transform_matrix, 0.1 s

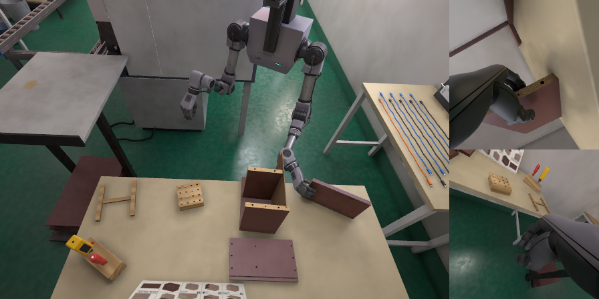R 464 -277 910, 0 1 -100, 100 -1 0, 17, tips 15 31 124, 22 63 125, 5 63 125, -11 40 66, -27 37 59. L 527 496 836, -5 98 -21, -100 -6 0, 39, tips 15 -20 124, 23 -74 125, 5 -75 125, -13 -75 122, -34 -75 109. Base. Camera 1223 347 1855, -54 -28 -79, -50 87 3
right matrix: 0.008 1.000 -0.004 0.464 1.000 -0.008 0.012 -0.277 0.012 -0.004 -1.000 0.910; gripper: 0.017; thumb: 0.015 0.031 0.124; index: 0.022 0.063 0.125; middle: 0.005 0.063 0.125; ring: -0.011 0.040 0.066; little: -0.027 0.037 0.059
left matrix: 0.013 -0.998 -0.054 0.527 -0.209 -0.056 0.976 0.496 -0.978 -0.001 -0.210 0.836; gripper: 0.039; thumb: 0.015 -0.020 0.124; index: 0.023 -0.074 0.125; middle: 0.005 -0.075 0.125; ring: -0.013 -0.075 0.122; little: -0.034 -0.075 0.109
base: 0.000 0.000 0.000

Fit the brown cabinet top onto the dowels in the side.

right matrix: 0.008 1.000 -0.004 0.464 1.000 -0.008 0.011 -0.278 0.011 -0.004 -1.000 0.910; ring: -0.012 0.040 0.065
left matrix: 0.012 -0.998 -0.054 0.527 -0.210 -0.055 0.976 0.504 -0.978 -0.001 -0.210 0.834; gripper: 0.040; ring: -0.014 -0.074 0.122
